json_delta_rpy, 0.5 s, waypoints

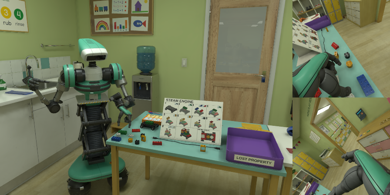R 326 -402 388, 56 82 -9, 82 -57 1, 96, tips 15 -12 123, 21 106 124, 4 106 125, -13 107 122, -28 104 102. L 600 101 97, 23 -25 -94, -73 -68 0, 47, tips 15 -4 124, 15 -89 126, 6 -43 74, -10 -40 66, -22 -39 59. Base. Camera 2024 -366 655, -89 40 -23, 41 91 1

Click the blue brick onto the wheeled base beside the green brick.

{"right": {"position": {"x": -0.3, "y": 0.2, "z": 0.1}}, "left": {"position": {"x": 17.5, "y": -58.2, "z": -37.6}, "rotation": {"roll": -5.3, "pitch": -5.1, "yaw": 1.6}, "grip": 0.48, "thumb": {"thumb_x": -0.1, "thumb_y": 0.0, "thumb_z": 0.0}, "index": {"index_x": 0.0, "index_y": 0.8, "index_z": 0.0}, "middle": {"middle_x": 0.0, "middle_y": -0.7, "middle_z": -0.6}, "ring": {"ring_x": 0.0, "ring_y": -0.5, "ring_z": 0.1}, "little": {"little_x": 0.7, "little_y": -0.1, "little_z": -0.6}}}
